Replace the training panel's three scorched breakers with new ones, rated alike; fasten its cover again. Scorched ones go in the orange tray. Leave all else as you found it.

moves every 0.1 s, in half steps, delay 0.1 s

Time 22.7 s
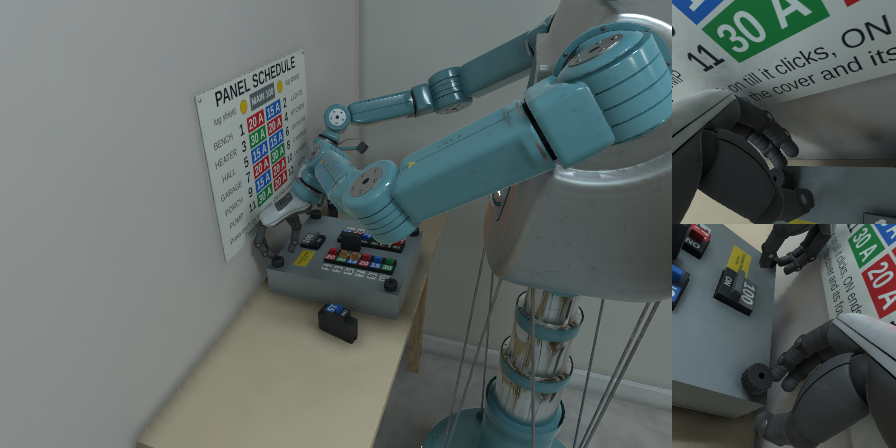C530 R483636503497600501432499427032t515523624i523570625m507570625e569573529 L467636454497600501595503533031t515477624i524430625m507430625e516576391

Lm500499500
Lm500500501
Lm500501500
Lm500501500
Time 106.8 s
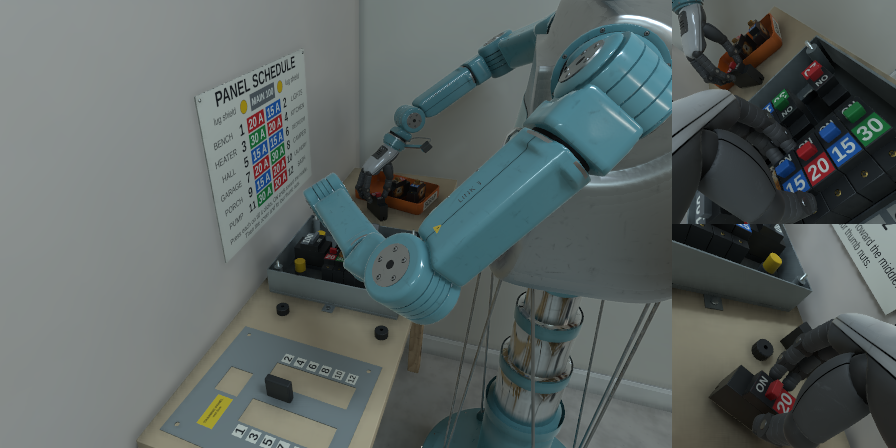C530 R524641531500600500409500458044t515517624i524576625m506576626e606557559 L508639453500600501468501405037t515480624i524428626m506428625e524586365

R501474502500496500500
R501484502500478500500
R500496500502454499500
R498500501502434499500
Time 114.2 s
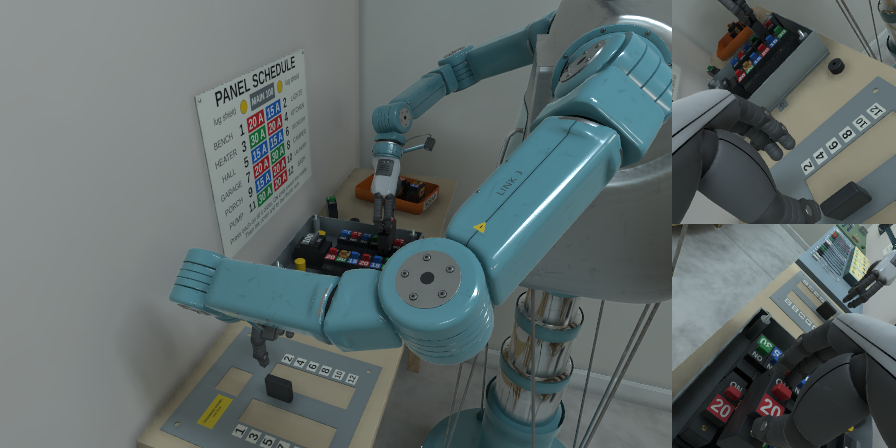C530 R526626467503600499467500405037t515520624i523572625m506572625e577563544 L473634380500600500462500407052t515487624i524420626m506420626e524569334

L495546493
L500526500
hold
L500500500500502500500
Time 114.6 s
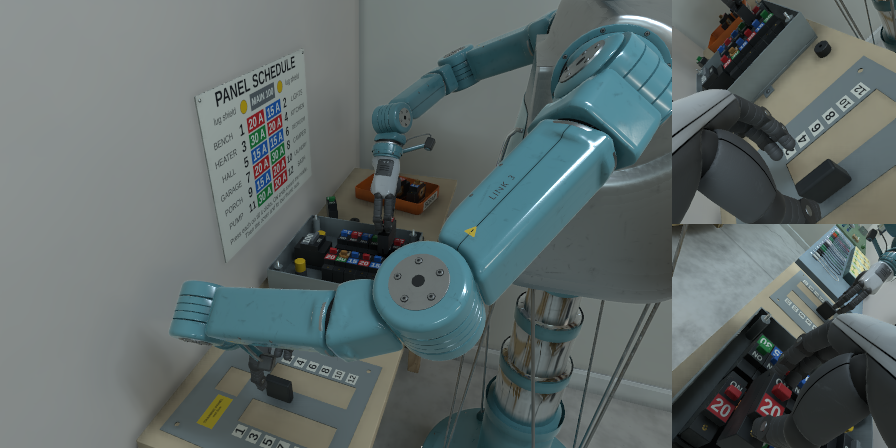C530 R526626468503600499467500405037t515520624i523572625m506572625e577563544 L473640380500600500462500407052t515487624i524420626m506420626e523572337

hold
L501500502500500500500
hold
L500500500
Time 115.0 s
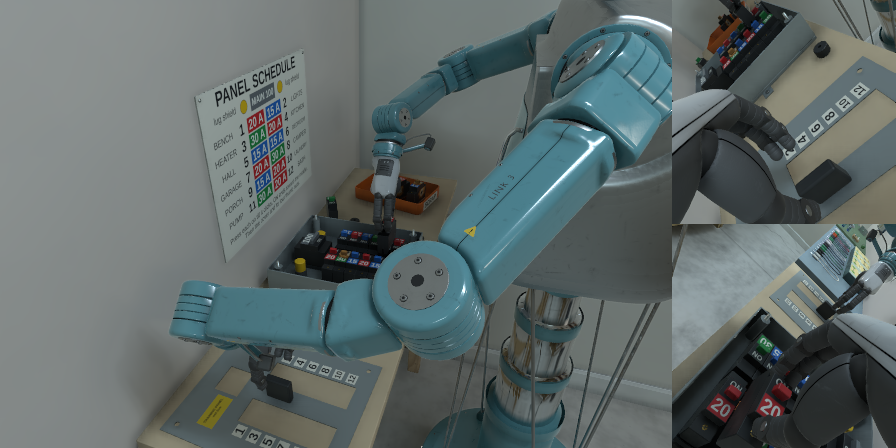C530 R526626468503600499467500405037t515520624i523572625m506572625e577563544 L473640380500600500462500408052t515487624i524420626m506420626e523572337

R500502500
R500516500
R500530500
R500542500
R500546500
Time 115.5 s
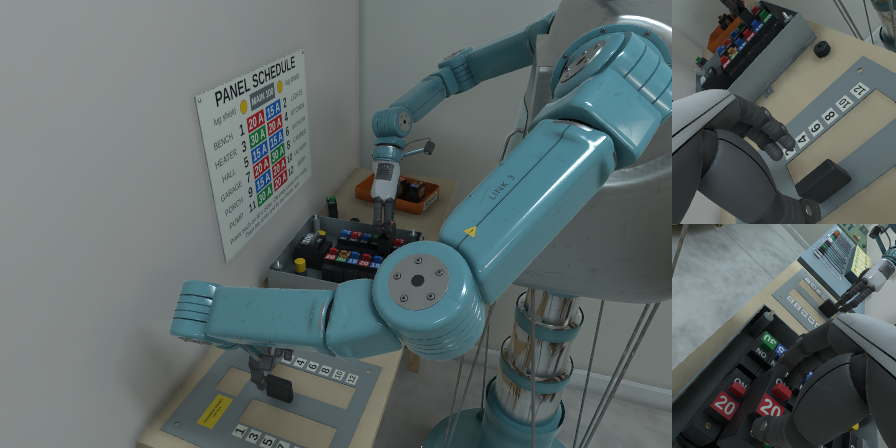C530 R526630468503600499467500405037t515520624i523572625m506572625e577566543 L473640380500600500462500408052t515487624i524420626m506420626e523572337

R500542500
R500532500
R500524500
R500516500
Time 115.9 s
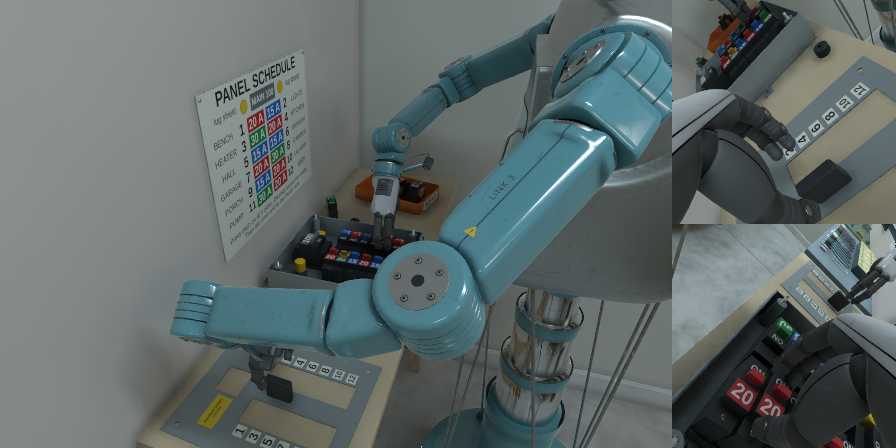C530 R526639468503600499467500405037t515520624i523572625m506572625e577569541 L473640380500600500462500408052t515487624i524420626m506420626e523572337

R500516500
R500520500
R501526502
R501530502
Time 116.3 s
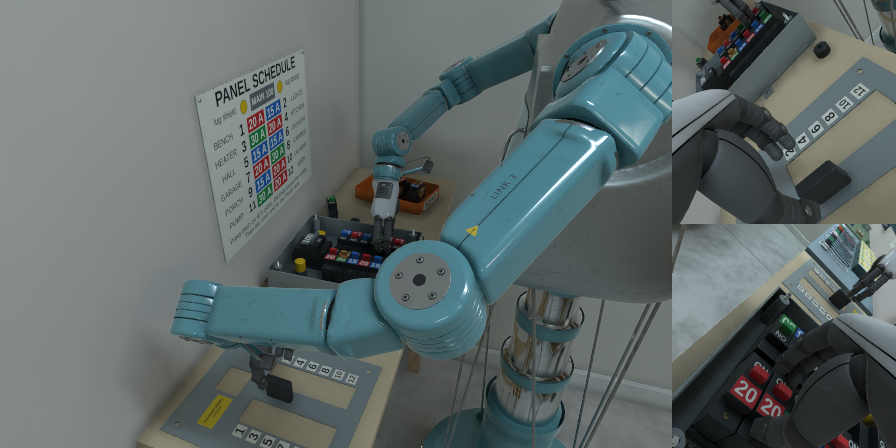C530 R526639467502600499467500406037t515519624i523571625m506571625e577569540 L473640380500600500462500408052t515487624i524420626m506420626e523572337

hold
R501528502
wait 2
R501518502
R501508502
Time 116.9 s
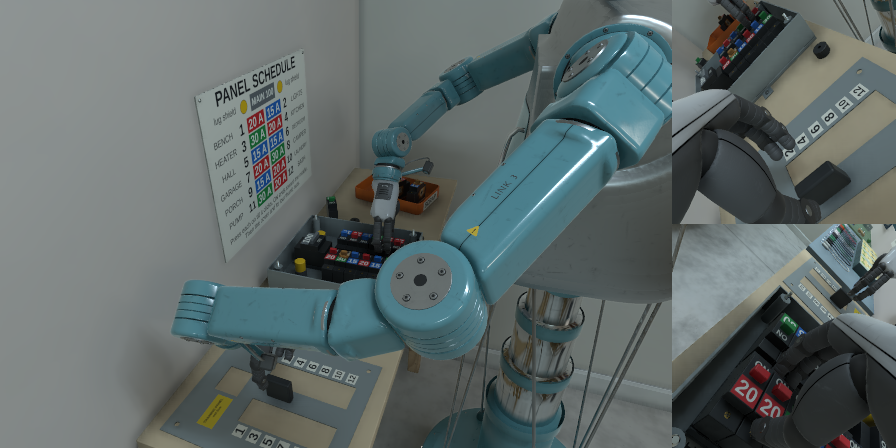C530 R526639467502600499467500405037t515519624i523571625m506570624e577570540 L473640380500600500462500408052t515487624i524420626m506420626e523572337

R501500502
R501494502
R501494502
R498494501
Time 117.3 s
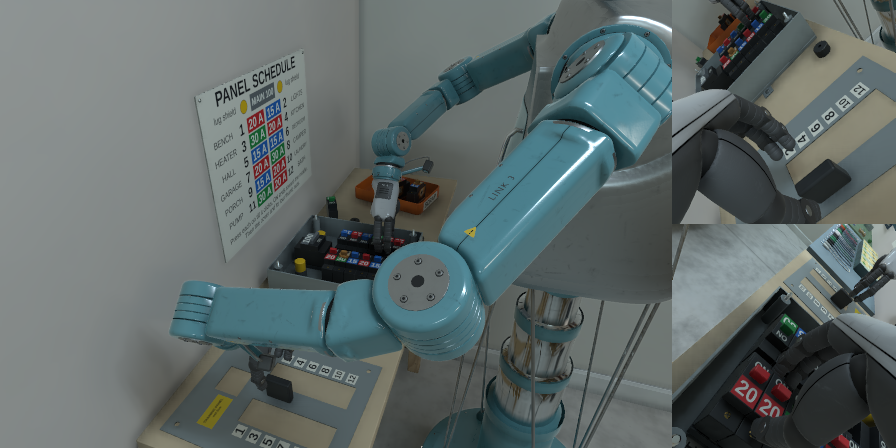C530 R526639467503600499467500405037t515519624i523571625m506571625e577569541 L473640380500600500462500408052t515487624i524420626m506420626e523572337

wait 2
R500496500t501519496i499490498m500491497
R500498500t500499500i500499500m500499500
Ri500501500m500501500
R500500500t500499500i500502500m500501500
Rt500499500i500502500m500502500
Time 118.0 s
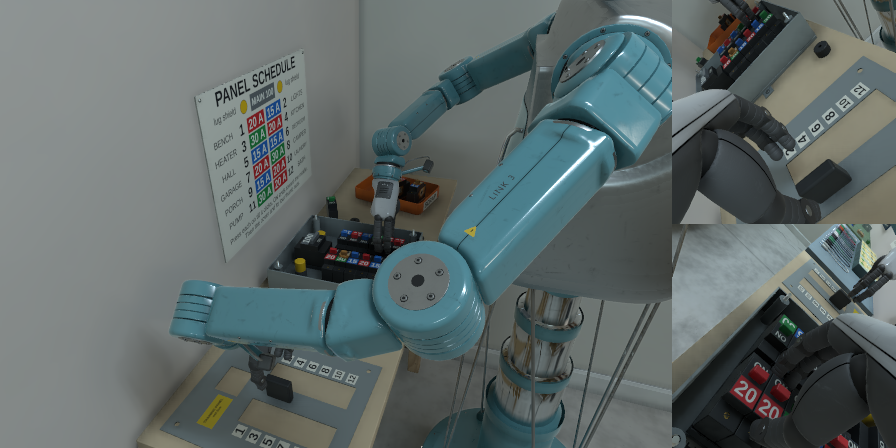C530 R526639467502600499467500405042t515517625i524574626m506573625e577569541 L473640380500600500462500408052t515487624i524420626m506420626e523572337

R500496500t500498500i500502500m500502500
R500480500t500493500i500508500m500508500e496484508
R496462500t500494500i500507500
R474452488t500497500
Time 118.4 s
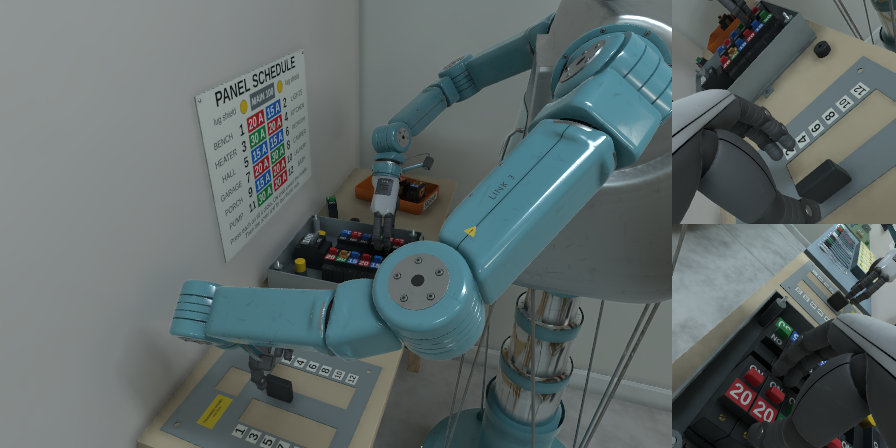C530 R526634467502600499467500405054t515511625i524580626m506580626e577567542 L473640380500600500462500408052t515487624i524420626m506420626e523572337

R449456472501500502500
R423472458501502502500t500501500
R410492452501502502500
R415512455501502502500
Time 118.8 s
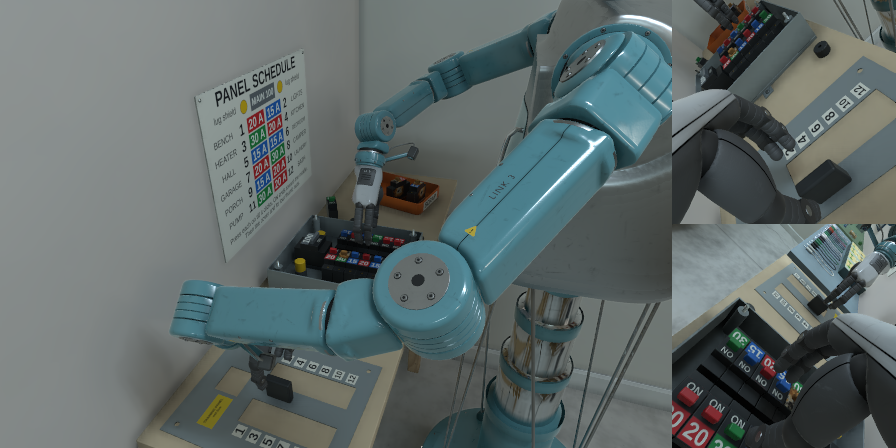C530 R511628460502600499467500406055t515511625i524581626m506582626e566565532 L473640380500600500462500408052t515487624i524420626m506420626e523572337

R431524464501502504500
R461534480
R487538494
R498536501
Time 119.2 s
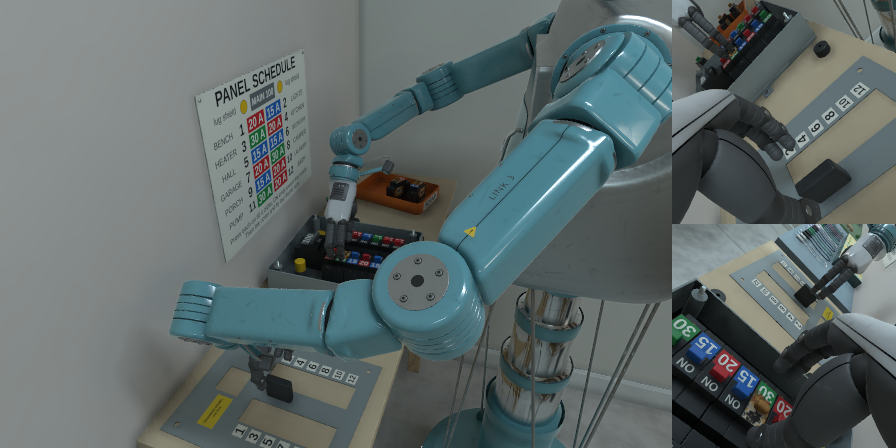C530 R501635455501600500466500406055t515512625i524582626m506582626e560569522 L473640380500600500462500408052t515487624i524420626m506420626e523572337

R500530500
R502518499
hold
hold
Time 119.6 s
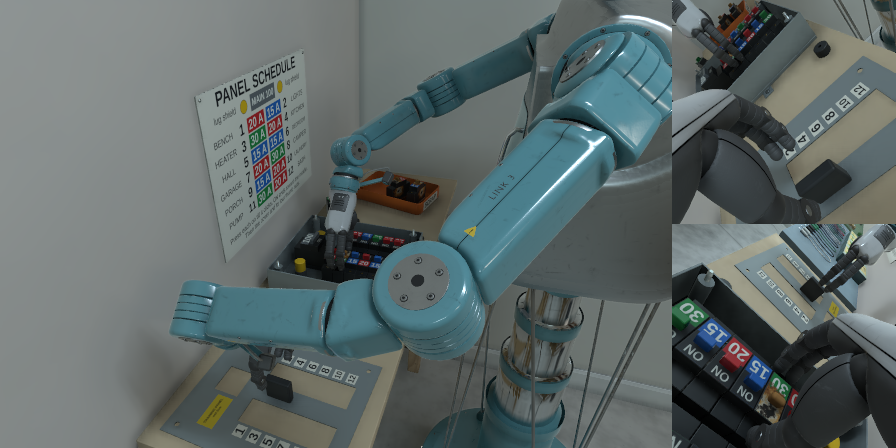C530 R501639455500600500466500406055t515512625i524582626m506582626e561571520 L473640380500600500462500408052t515487624i524420626m506420626e523572337

hold
R499500498t500505500i500495500m500495500
hold
Rt500505500i500495500m500495500
R498500501t500504500i500495500m500495500
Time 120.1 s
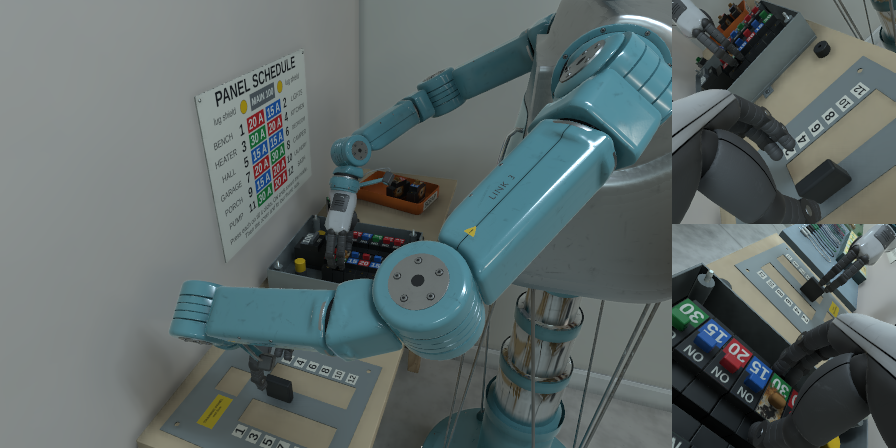C530 R501639455500600500466500406046t516516625i524577626m506577626e561571520 L473640380500600500462500408052t515487624i524420626m506420626e523572337

Rt500504500i500494500m500495500
R500500500t500504500i500494500m500495500
R501500502t500506499i500497499m500497499
Rt501521495i499490497m500491496
R501494502t503534489i498483495m499484494
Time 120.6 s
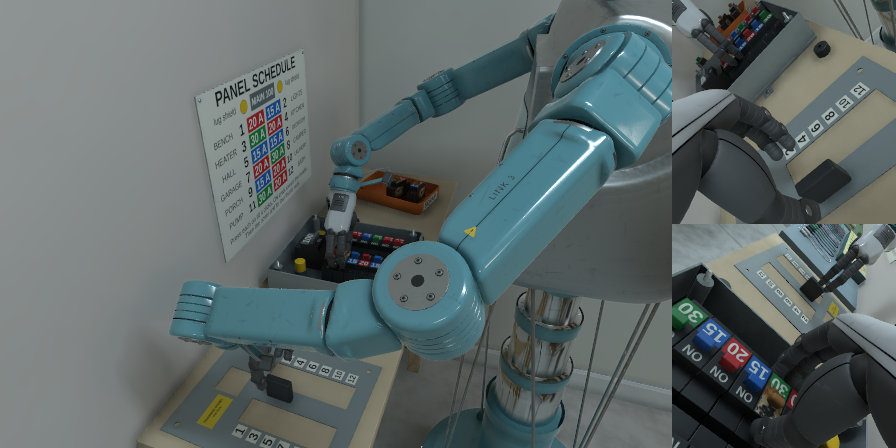C530 R501639455500600500466500406039t516519624i524573625m506573625e561571520 L473640380500600500462500408052t515487624i524420626m506420626e523572337

R501488502t503537487i498480495m499481493e496488508
R500482500t503537487i498479495m499480493
R500472500i498478494
R500452500
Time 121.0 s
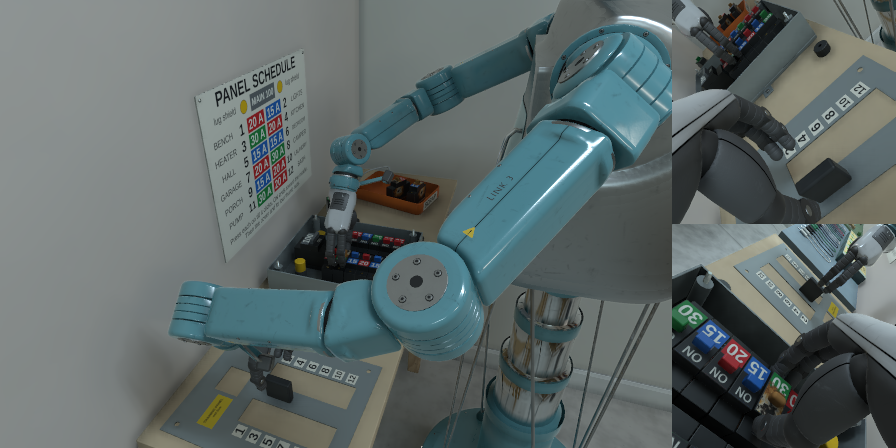C530 R501636455500600500466500406037t515521624i524572625m506573625e560569522 L473640380500600500462500408052t515487624i524420626m506420626e523572337

R500438500t504537486i498479494
R499416503
R502406510500504500500
R512426538500516500500e515456552
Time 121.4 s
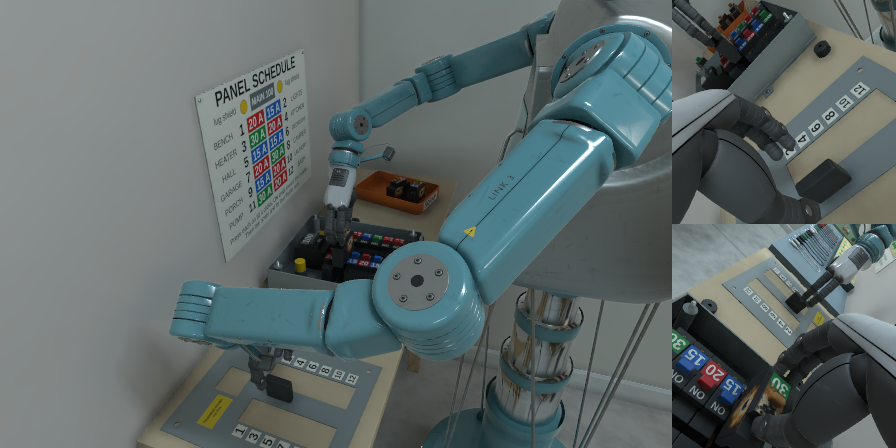C530 R501620456500600500465500406037t515520624i524572625m506573625e560561527 L473640380500600500462500408052t515487624i524420626m506420626e523572337

R522458571499528498500
R526484588499536498500
R528494594500538500500
R528500594500538500500
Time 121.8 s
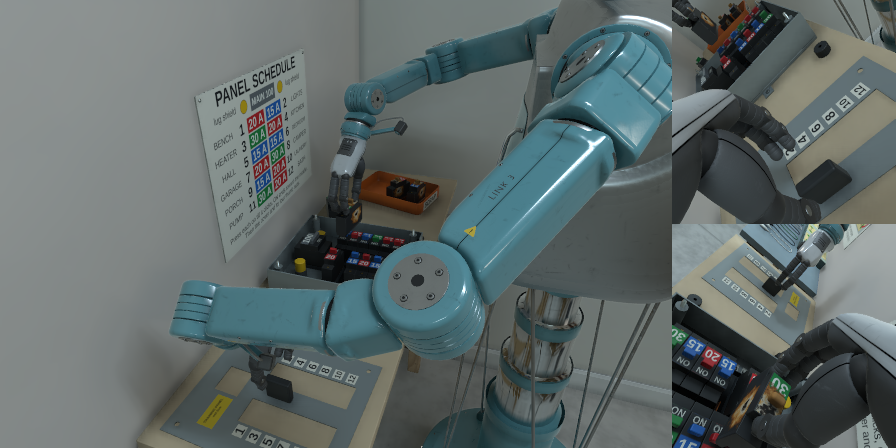C530 R507614473500600500443500418037t515520624i524572625m506573625e571557542 L473640380500600500462500408052t515487624i524420626m506420626e523572337

R528500594500538500500
R528500594499538498500
R528500594499536498500e572484544
R527500595500536500500e570482538
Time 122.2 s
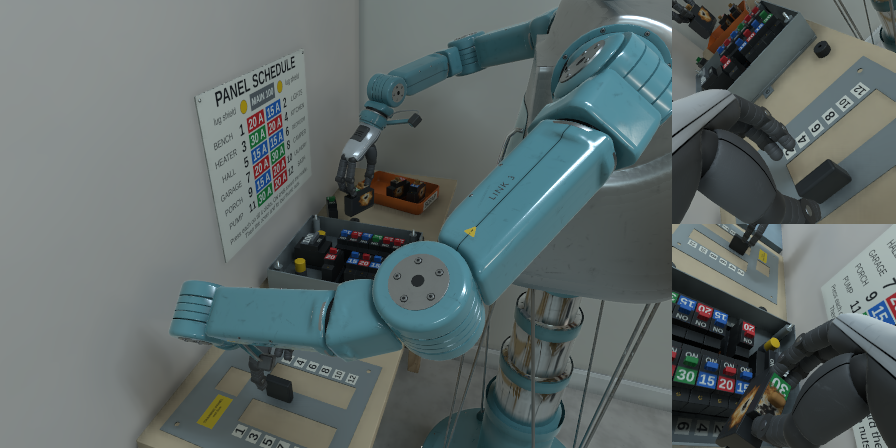C530 R513614493500600499423500437037t515520624i524572625m506573625e586555553 L473640380500600500462500408052t515487624i524420626m506420626e523572337

R528500594502538499500e570484534
R528500594502538499500e570486527
R528500594500538500500e569482524
R528500594500538500500
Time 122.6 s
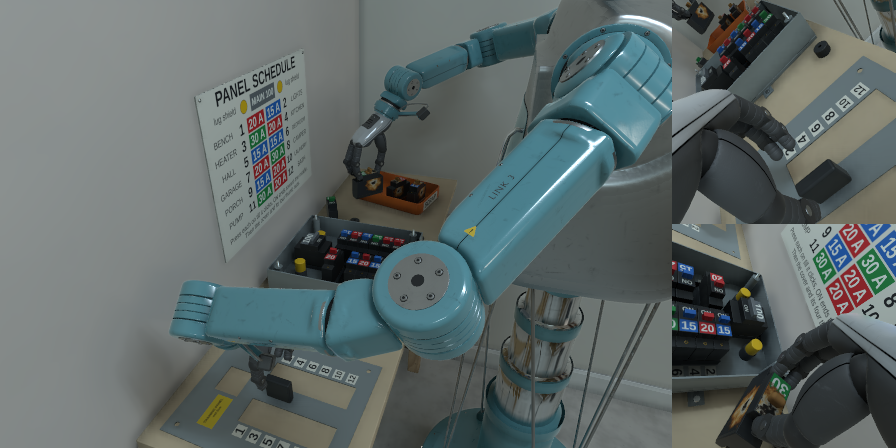C530 R519614513500600500408500461037t515520624i524572625m506573625e602551560 L473640380500600500462500408052t515487624i524420626m506420626e523572337

R528500594500538500500
R527498595500538500500
R527498595502538499500
R528500594502538499500
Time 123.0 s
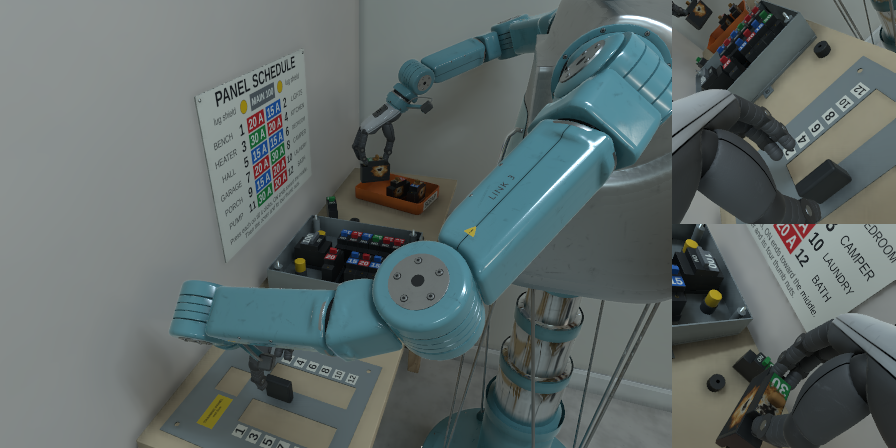C530 R525614534500600500401500488037t515520624i524572625m506573625e614547562 L473640380500600500462500408052t515487624i524420626m506420626e523572337

R528500594500538500500
R528500594500538500500
R527500595500538500500
R528504594502536499500
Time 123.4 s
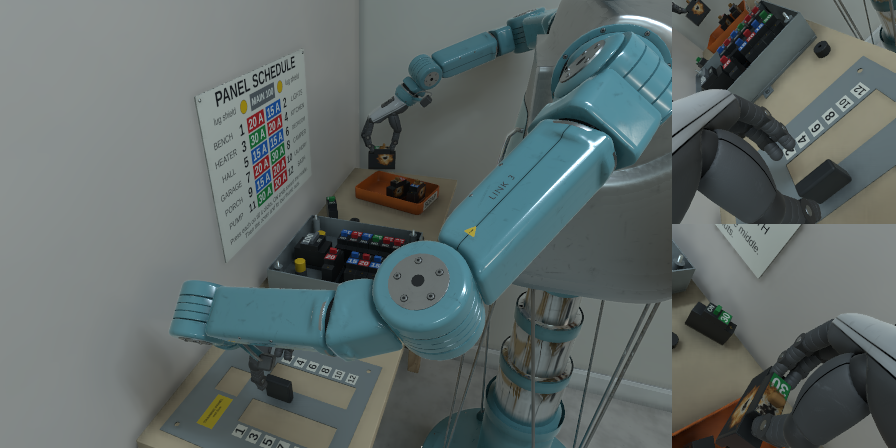C530 R531614554500600499401500516037t515520624i524572625m506573625e623544563 L473640380500600500462500408052t515487624i524420626m506420626e523572337

R526516588502534499500
R518546560500524500500
R509574529500512500500
R503572507
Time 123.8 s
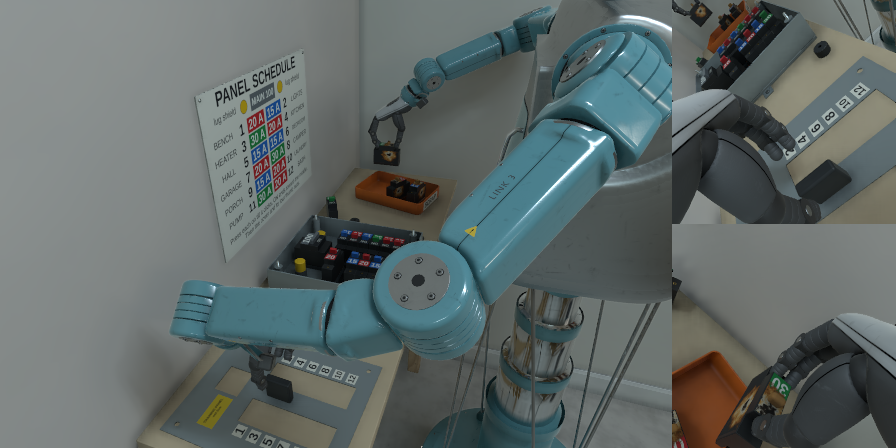C530 R535623567500600500406500534037t515520624i524572625m506573625e624546562 L473640380500600500462500408052t515487624i524420626m506420626e523572337

R500552500
R499526498
hold
hold
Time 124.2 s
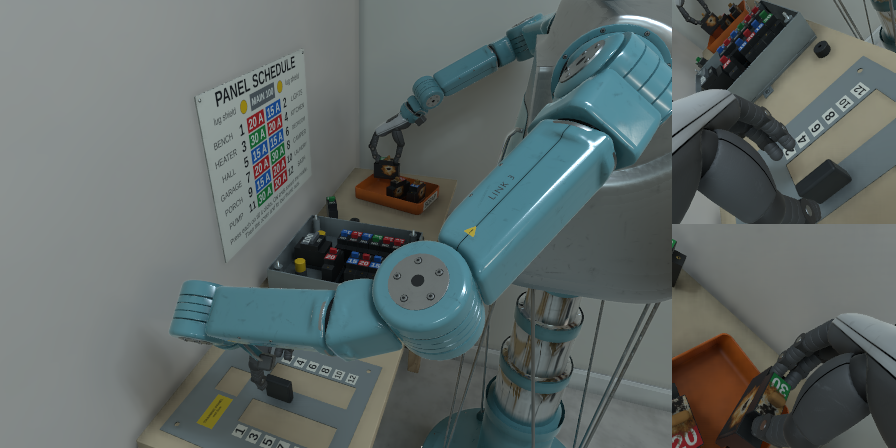C530 R535631567500600500406500534037t515520624i524572625m506573625e622549562 L473640380500600500462500408052t515487624i524420626m506420626e523572337

hold
R501514502e492500501
R501530502
R500540500
R499540498
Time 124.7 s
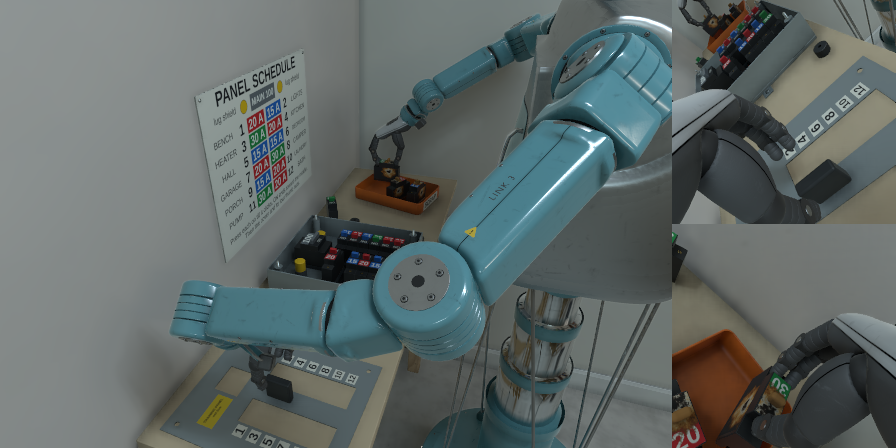C530 R535635567500600500406500534037t515520624i524572625m506573625e620551562 L473640380500600500462500408052t515487624i524420626m506420626e523572337

R500532500500502500500
R500522500
hold
R500502500
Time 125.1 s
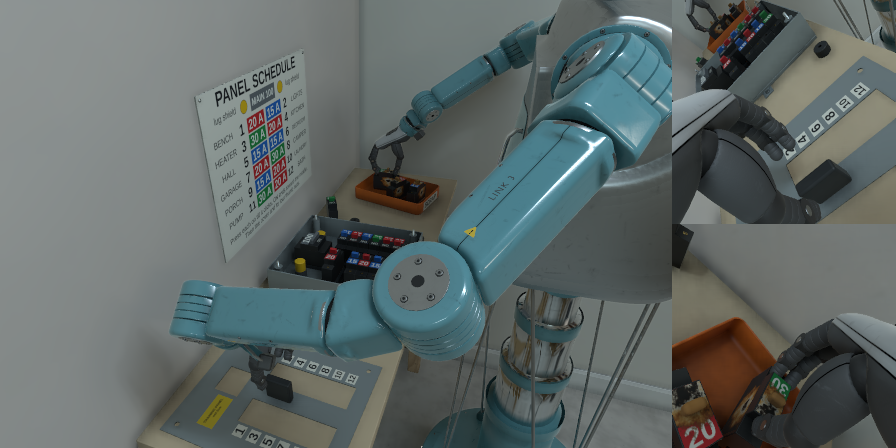C530 R535641567500600500406500535037t515520624i524572625m506572625e619553561 L473640380500600500462500408052t515487624i524420626m506420626e523572337

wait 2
R500502500t502520495i499489497m500490497
R500504500t500501500i500499500m500499500
Rt500499500i500501500m500501500
Rt500499500i500502500m500502500
R500502500t500499500i500502500m500502500
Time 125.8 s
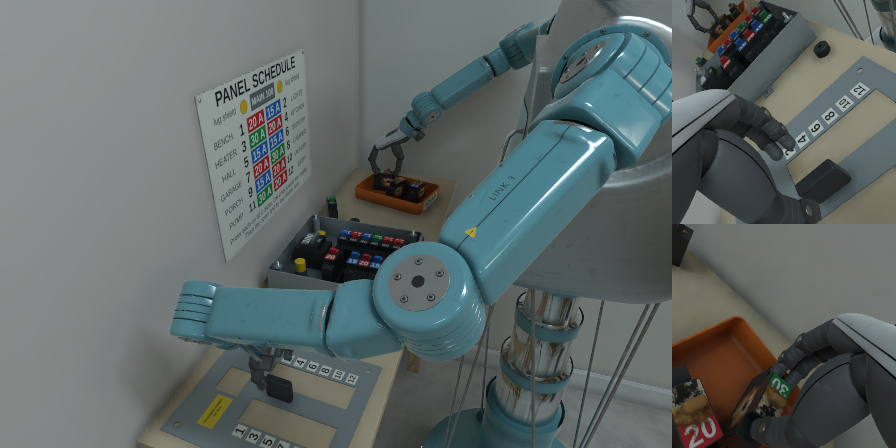C530 R535641567500600500406500535041t515518624i524574625m506574625e619554561 L473640380500600500462500408052t515487624i524420626m506420626e523572337

R500496500t500498500i500503500m500503500
R500480500t500492500i500508500m500508500
R499462498t500493500
R493444492500506500500t500496500i500504500m500504500
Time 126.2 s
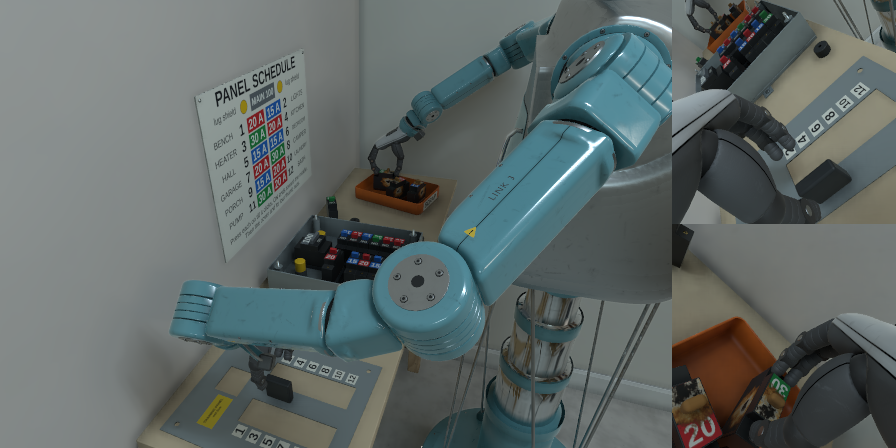C530 R535638567500600500406500535052t515513624i524580625m506580625e620552561 L473640380500600500462500408052t515487624i524420626m506420626e523572337

R483440483500512500500
R470458471500522500500t500501500
R458482460500532500500
R453498453500536500500
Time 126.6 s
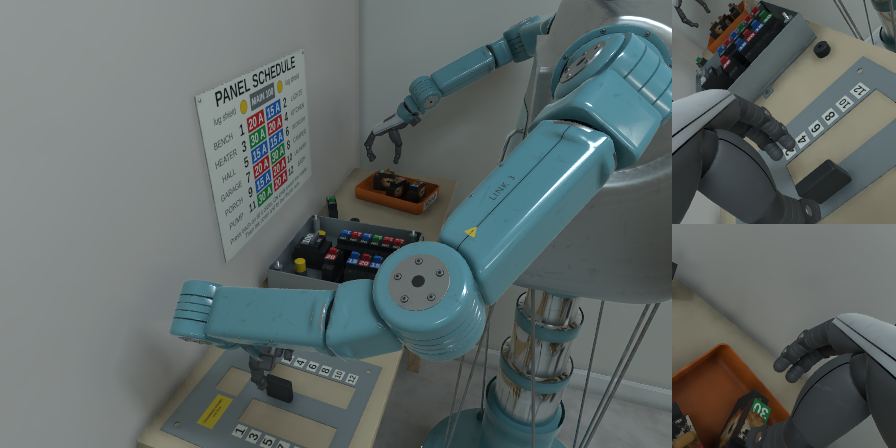C530 R530628563500600500411500546056t515511624i524582625m506582625e617552561 L473640380500600500462500408052t515487624i524420626m506420626e523572337

R452502452500536500500
R452500452500534500500e434530482
R453500453500534500500
R453500453500536500500
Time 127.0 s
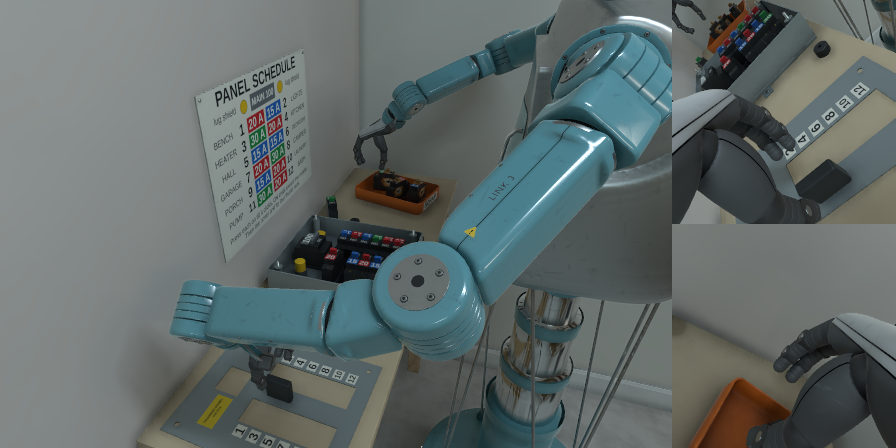C530 R520628553500600500426500567055t515512624i524582625m506582625e603559557 L473640380500600500462500408052t515487624i524420626m506420626e523571337

R455500453500536500500
R455500453502534499500
R453500453502534499500
R452500452500536500500
